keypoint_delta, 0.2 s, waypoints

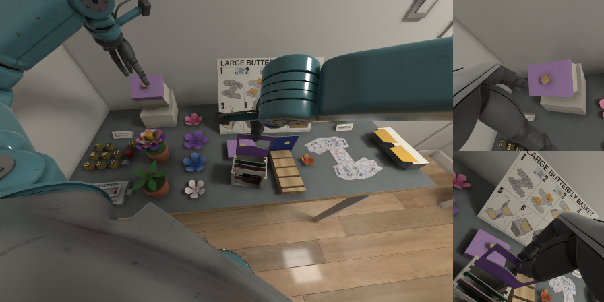R 80 295 284, 1 100 5, 17 -5 98, 0, tips 15 38 124, 21 50 125, 4 52 125. L -274 225 461, 14 99 6, 72 -6 -69, 96, tips 15 12 123, 21 -106 124, 4 -106 125. Base. Camera 509, 0 79 61, 100 0 0

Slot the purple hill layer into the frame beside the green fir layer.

R500503504500500495501500495t501510497i500498498m500499499 L500500500 B500500500
